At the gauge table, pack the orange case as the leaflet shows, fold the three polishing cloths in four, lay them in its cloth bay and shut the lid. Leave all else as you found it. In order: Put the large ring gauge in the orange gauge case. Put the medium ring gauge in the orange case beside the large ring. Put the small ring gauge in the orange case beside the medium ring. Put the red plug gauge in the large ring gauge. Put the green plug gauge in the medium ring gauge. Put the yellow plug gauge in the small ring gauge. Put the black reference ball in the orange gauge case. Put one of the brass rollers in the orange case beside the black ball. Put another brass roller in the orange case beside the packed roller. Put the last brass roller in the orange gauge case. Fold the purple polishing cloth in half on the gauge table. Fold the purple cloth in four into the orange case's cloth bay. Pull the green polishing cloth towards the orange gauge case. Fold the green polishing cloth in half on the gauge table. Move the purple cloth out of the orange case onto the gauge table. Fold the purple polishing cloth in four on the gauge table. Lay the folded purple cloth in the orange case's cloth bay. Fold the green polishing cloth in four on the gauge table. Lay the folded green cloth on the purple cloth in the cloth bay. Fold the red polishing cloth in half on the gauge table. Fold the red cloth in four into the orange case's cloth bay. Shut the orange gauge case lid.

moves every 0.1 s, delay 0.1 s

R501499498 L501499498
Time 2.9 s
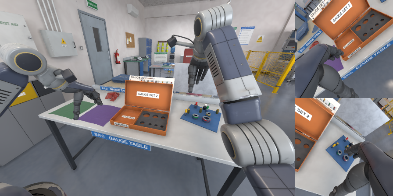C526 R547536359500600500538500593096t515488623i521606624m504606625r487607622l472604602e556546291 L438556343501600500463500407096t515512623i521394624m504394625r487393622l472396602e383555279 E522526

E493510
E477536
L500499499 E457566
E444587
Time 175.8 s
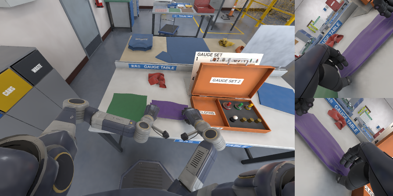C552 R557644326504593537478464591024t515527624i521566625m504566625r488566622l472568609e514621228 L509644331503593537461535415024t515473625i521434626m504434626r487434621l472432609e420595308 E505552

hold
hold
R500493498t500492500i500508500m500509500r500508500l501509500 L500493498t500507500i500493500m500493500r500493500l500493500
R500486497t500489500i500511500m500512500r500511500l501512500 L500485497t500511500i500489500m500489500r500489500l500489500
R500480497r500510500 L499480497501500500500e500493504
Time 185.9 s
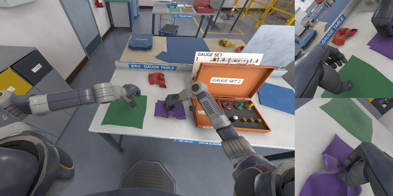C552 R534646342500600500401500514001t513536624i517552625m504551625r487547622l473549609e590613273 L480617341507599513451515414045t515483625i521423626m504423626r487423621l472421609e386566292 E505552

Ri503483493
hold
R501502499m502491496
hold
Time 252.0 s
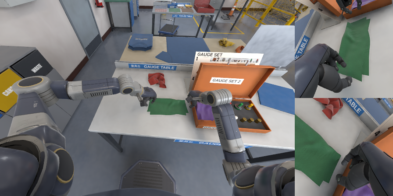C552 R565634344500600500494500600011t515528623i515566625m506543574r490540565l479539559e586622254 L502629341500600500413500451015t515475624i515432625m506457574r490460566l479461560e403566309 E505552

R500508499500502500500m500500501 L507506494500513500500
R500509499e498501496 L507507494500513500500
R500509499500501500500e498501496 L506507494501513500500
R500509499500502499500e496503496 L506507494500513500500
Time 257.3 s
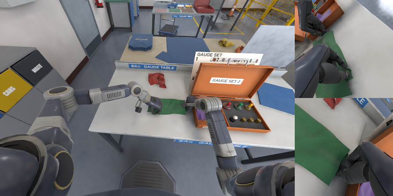C552 R565646345500600500499500600000t516538625i517551626m506544571r490540563l479539557e580626249 L510647336501600500400501505000t515458625i515436626m506457574r490460566l479461560e414581312 E505552

Rm500500497r500500497 Lt502488495i503517495m500500498r500500499l500500499
Rm500500497r500501497l500500498 Lt503478490i505526490m500500497r500500497l500500497
R501502500m500500497l500500498 Lt504472486i506531486m500500497l501500497
Rm500500497r500501497l500501498 Lt502473487m500500497r500500497
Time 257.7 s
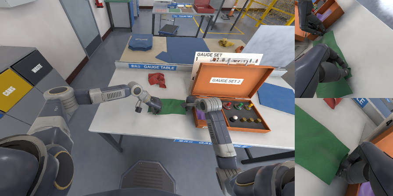C552 R565646344500600500499500600000t516538625i517551626m506544568r490540560l479540554e580626249 L511647336501600500400501505000t517453624i518439626m506456573r490460565l478461559e414581312 E505552

Rm500500497l500501498 Lm500500497r500500497l501499498
Rr500501498 L498504500m500500497l501500498
R501503499m500501498l500501499 Li506530487m500500497r500500497l500500498
Rr499501499 L498504500m500500497r500500497l500500498
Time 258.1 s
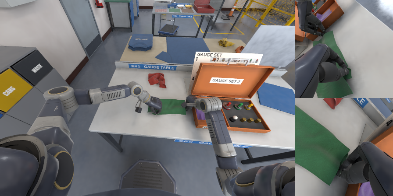C552 R565646345500600500499500600000t516538625i517551626m506544564r490541557l478541552e580626249 L511647336501600500400501505000t515452624i515439626m506456569r490460561l479460556e414581312 E505552

Rr499502499 Lm500500497l500500498
Lm500500497r500499497l500499498
Lm500500497l500499498
Lm500500497
Lm500499498r500499499l500499499
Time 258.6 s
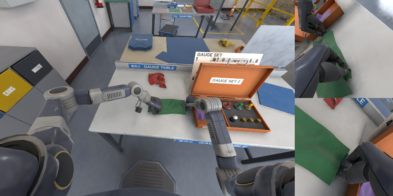C552 R565646345500600500499500600000t516538625i517551626m506545563r490543556l478542551e580626249 L511647336501600500400501505000t515452624i515439626m506456565r490459557l478459552e414581312 E505552

L498503500m500499498l500499499
Lr499499499
L498504500r499499499
hold
Lr500499499
hold
hold
Lr500499500
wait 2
R501497499 L497498501
R500492499 L497493501
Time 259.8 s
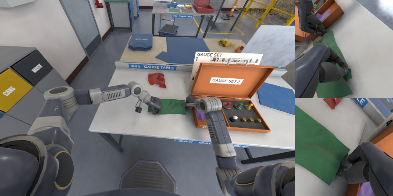C552 R565646345500600500499500600000t516538625i517551626m506545563r490543556l478542551e580626249 L511647336501600500400501505000t515452624i515439626m506455563r490457556l478458551e414581312 E505552

R498485499 L497485501500500501500
R497479498 L497479500
R496478497 L496477500
R495479496 L496478500500500501500e498486503
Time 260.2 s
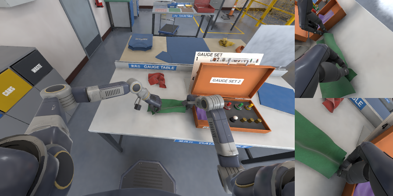C552 R564639344501600500499500600000t516538625i517551626m506545563r490543556l478542551e583624252 L509640336500600500400500505000t515453624i515440626m506455563r490457556l478458551e412577312 E505552

R496479497500500501500 L496479500e498485503
R495480497 L495479500501501501500
R494480496501501500500 L494479500
R493480495502502500500 L493479499501501500500
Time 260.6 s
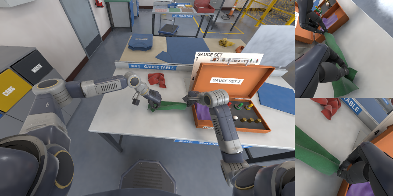C552 R562632343500600500499500600000t516538625i517551626m506545563r490543556l478542551e585622255 L507631337499600501400499506000t515453624i515440626m506455563r490457556l478458551e410572313 E505552

R493480494503502500500 L492479499502502500500
R492480494503501500500 L492479500503502500500
R493480494503502500500e507494509 L492479499502502500500e493487498
R492481494503502500500 L491480499502502500500
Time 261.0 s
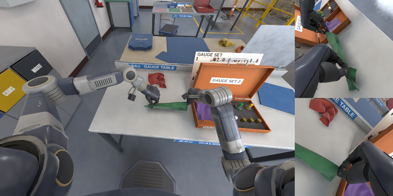C552 R559623341500600504502496600000t516538625i517551626m506545563r490543556l478542551e586621258 L504622337499600504400499508000t515453624i515440626m506455563r490457556l478458551e407568312 E505552

R492481493503502500500 L491480499503502500500
R492481493503502500500 L492479499503502500500
R492481493502502500500 L492480499503502500500
R493480493502502500500 L492480499503502500500
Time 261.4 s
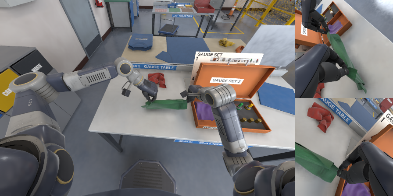C552 R555613338500600509506491599000t516538625i517551626m506545563r490543556l478542551e589618264 L500612338499600508401498511000t515453624i515440626m506455563r490457556l478458551e403562310 E505552

R493480493503502500500 L492480498503502500500e493487496
R493481493 L492479498502502500500
R493481493502501500500 L493479498502502500500
R493481493502501500500 L494480497502502500500
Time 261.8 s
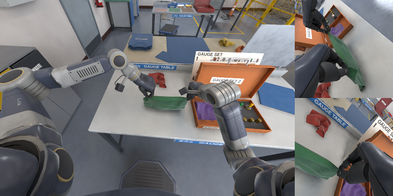C552 R552605336500599512508488599000t516538625i517551626m506545563r490543556l478542551e590615269 L497603337500599512401498514000t515453624i515440626m506455563r490457556l478458551e401557308 E505552

R494481493502502500500 L493479496502501500500
R494480492502502499500 L493479496502501500500
R494480492502501499500e502485516 L494480495502501500500e496489496
R494481492502501500500e503484515 L494479495502501500500e496488495
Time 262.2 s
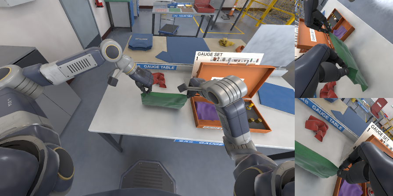C552 R549597333501599515511484598000t516538625i517551626m506545563r490543556l478542551e590610277 L494594336500599515401498516000t515453624i515440626m506455563r490457556l478458551e399554306 E505552

R494481492502501500500e509478516 L493479494502502500500e496490495
R494481492502501500500e521467516 L493480493502502500500
R495483492502501500500e525462512 L495482494502501500500
R496485493e520465509 L496484495
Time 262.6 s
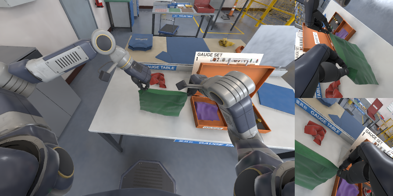C552 R547589330502598519512481597000t516538625i517551626m506545563r490543556l478542551e595600284 L491586334501598519402497518000t515453624i515440626m506455563r490457556l478458551e396550304 E505552

R497489494501500500500e513473505 L496488496501500500500
R498493496e509482502 L497492497501500500500
R499496498 L498496498
R500498499500501500500
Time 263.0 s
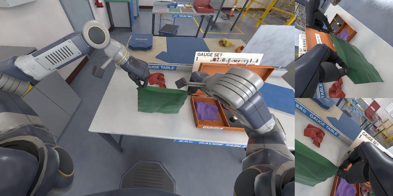C552 R545584328502598521512479597000t516538625i517551626m506545563r490543556l478542551e602587287 L490580333501598520402497519000t515453624i515440626m506455563r490457556l478458551e395547302 E505552

R500500499 L500499499
R500500499500500500500
hold
hold
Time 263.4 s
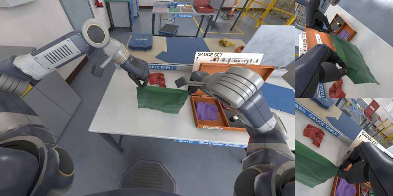C552 R545584328502598520513480597000t516538625i517551626m506545563r490543556l478542551e602587287 L490580333501598520402497519000t515453624i515440626m506455563r490457556l478458551e395547302 E505552

L500500499
hold
hold
hold
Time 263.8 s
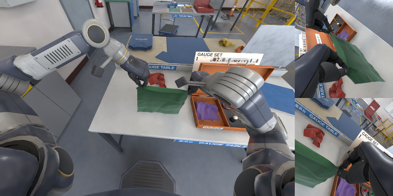C552 R545583328502598520513480597000t516538625i517551626m506545563r490543556l478542551e602587287 L490580333501598520402497519000t515453624i515440626m506455563r490457556l478458551e395547302 E505552

hold
hold
hold
hold
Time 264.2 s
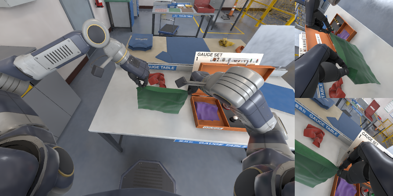C552 R545584328502598520513480597000t516538625i517551626m506545563r490543556l478542551e602587287 L490580333501598520402497519000t515453624i515440626m506455563r490457556l478458551e395547302 E505552

hold
hold
hold
hold
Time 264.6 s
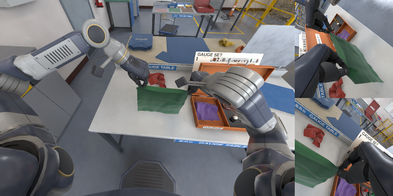C552 R545584328502598520513480597000t516538625i517551626m506545563r490543556l478542551e602587287 L490580333501598520402497519000t515453624i515440626m506455563r490457556l478458551e395547302 E505552

hold
hold
hold
hold
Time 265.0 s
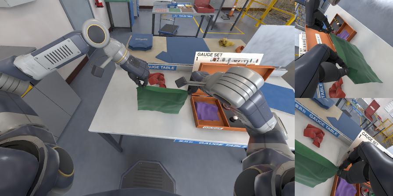C552 R545584328502598520513480597000t516538625i517551626m506545563r490543556l478542551e602587287 L490580333501598520402497519000t515453624i515440626m506455563r490457556l478458551e395547302 E505552

hold
hold
hold
hold
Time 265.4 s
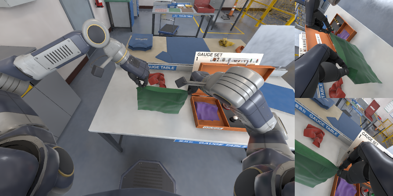C552 R545584328502598520513480597000t516538625i517551626m506545563r490543556l478542551e602587287 L490580333501598520402497519000t515453624i515440626m506455563r490457556l478458551e395547302 E505552

hold
hold
hold
R500503500e504499496 L501503500
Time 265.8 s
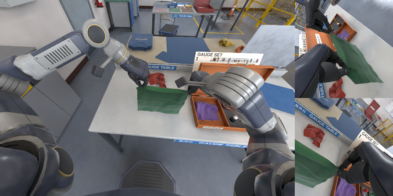C552 R545584328502598520513480597000t516538625i517551626m506545563r490543556l478542551e602587287 L490580333501598520402497519000t515453624i515440626m506455563r490457556l478458551e395547302 E505552

R500507502e507499493 L501507502500501500500
R500511504499500500500e511498491 L502511504
R500514506e512496489 L503513506
R501514507499500500500e510495490 L502513507499500499500
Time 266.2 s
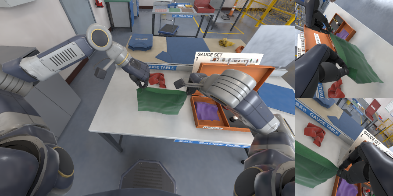C552 R545588330502598519513481597000t516538625i517551626m506545563r490543556l478542551e606585283 L491585335501598520402497520000t515453624i515440626m506455563r490457556l478458551e396550304 E505552

R501512508e507499492 L502513508
R500511509499499500500e503504494 L501511510499500500500
R501511510498500501500e500506496 L501511511498500500500
R501511512498500501500 L501510512
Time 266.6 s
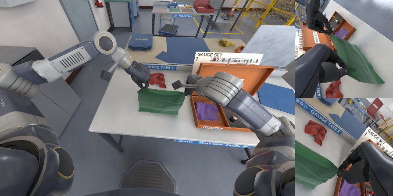C552 R545593334502598517512483598000t516538625i517551626m506545563r490543556l478542551e607586281 L491590339502598518402498520000t515453624i515440626m506455563r490457556l478458551e397552305 E505552

R501510513 L501510512499500500500
R501510512499500500500 L501510512499500501500
R501510512498500500500 L501510512498500501500
R501510512 L501510512498500500500
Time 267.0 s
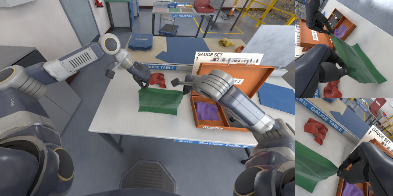C552 R546598340501599515513485598000t516538625i517551626m506545563r490543556l478542551e607588280 L492594345501599516402498520000t515453624i515440626m506455563r490457556l478458551e400556307 E505552

R501511512499500500500 L500511512
R501511511499501500500 L501511511499500500500
R501510511499500500500 L501510511e507503505
R501511511499500500500e499501500 L501510511499500500500
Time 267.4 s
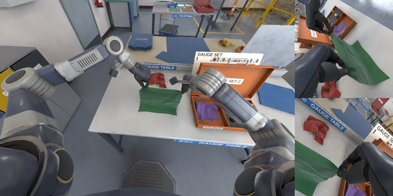C552 R546603345501599512513488598000t516538625i517551626m506545563r490543556l478542551e606590280 L492600350501599513402499520000t515453624i515440626m506455563r490457556l478458551e403559310 E505552

R501511511499500500500e498501500 L501510511499500500500
R501511511499500500500e494508501 L501511511499500500500
R501511511498500501500e493510501 L501512511499500500500
R501510511 L501511512498500500500
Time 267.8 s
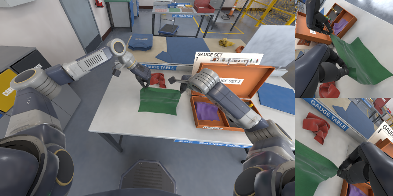C552 R547609351501600510513490599000t516538625i517551626m506545563r490543556l478542551e604591280 L493605356501599511402499520000t515453624i515440626m506455563r490457556l478458551e406561312 E505552

R501511511499500500500 L501510511
R501512511499500500500 L501511510499500500500
R501511511499500500500 L501511511499500500500
R501510511499500500500 L501511512499500500500
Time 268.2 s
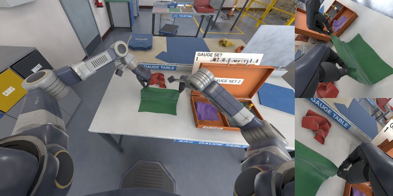C552 R547614356500600507513493599000t516538625i517551626m506545563r490543556l478542551e602594281 L493610361501600508402499520000t515453624i515440626m506455563r490457556l478458551e410564314 E505552

R501510511498500500500 L501511511499500501500
R501511511 L500511511498500501500
R501511511499500500500 L501510511
R501511511499500500500 L501510511499499500500
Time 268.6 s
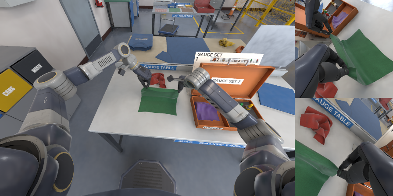C552 R548619361500600505513495599000t516538625i517551626m506545563r490543556l478542551e600594282 L494616367500600505402499520000t515453624i515440626m506455563r490457556l478458551e415566316 E505552

R501511511498500500500 L501511511498499500500
R501511511e497498506 L501511511
R501510511499500500500 L501510511499500500500
R501509510499500501500 L501509510499500500500
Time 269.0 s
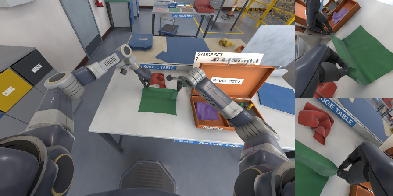C552 R548624367501600502513498599000t516538625i517551626m506545563r490543556l478542551e599594284 L494620372500600503402500519000t515453624i515440626m506455563r490457556l478458551e421569318 E505552

R501508508499500501500 L500508508499500500500
R500506506499500500500 L500506505
R500503504 L500504503
R500501501 L500501501500500500500
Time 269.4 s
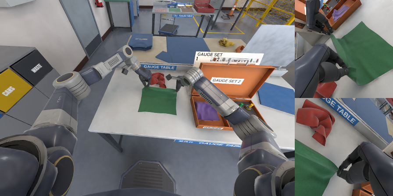C552 R549628370500600500512500599000t516538625i517551626m506545563r490543556l478542551e597594286 L495624375500600501402500519000t515453624i515440626m506455563r490457556l478458551e426570319 E505552

hold
L500499499
hold
hold
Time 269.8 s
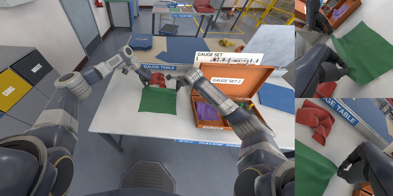C552 R549628371500600500513500599000t516538625i517551626m506545563r490543556l478542551e597594286 L495624376500600501402500519000t515453624i515440626m506455563r490457556l478458551e427570320 E505552

R499500496 L499500496e499498500
R499500493 L498501492e495500499
R499500489 L498502488499500500500e492501497
R499500486 L498504486499499500500
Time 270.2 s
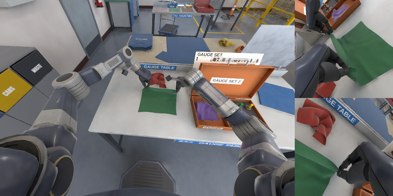C552 R548628368500600500513500599000t516538625i517551626m506545563r490543556l478542551e597595285 L494625373500600500402500519000t515453624i515440626m506455563r490457556l478458551e425570319 E505552

R499501486 L497503486
R499502486 L497504486
R498503486 L498505486
R498502487499500500500 L498505486
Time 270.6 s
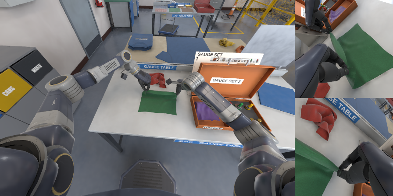C552 R548629362500600500512500599000t516538625i517551626m506545563r490543556l478542551e599598281 L493627367500600500402500518000t515453624i515440626m506455563r490457556l478458551e419572317 E505552

R499502487e503501495 L497505486499499500500
R499503487e503502494 L498505486
R499504487e502504493 L498505486500500500500
R499504487 L498505486
